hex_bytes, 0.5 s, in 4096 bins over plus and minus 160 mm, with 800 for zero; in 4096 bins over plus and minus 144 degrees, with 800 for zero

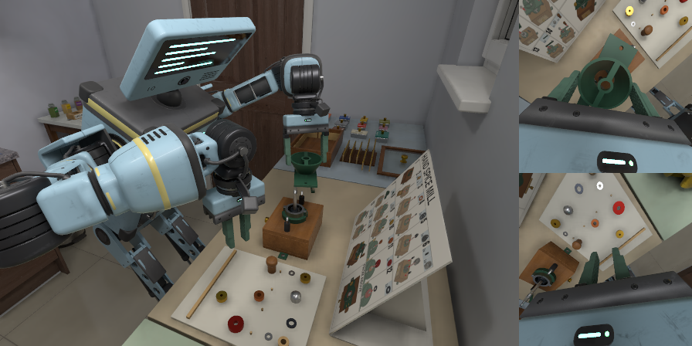R -55 395 456, 0 100 0, -81 0 -59, 25. L 118 343 707, 3 97 -25, -99 0 -13, 88. Base. Camera 577, -1 48 88, 100 3 0

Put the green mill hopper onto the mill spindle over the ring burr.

800800800800800800C5E8E89659FC7D17FF8BF4CE800800800
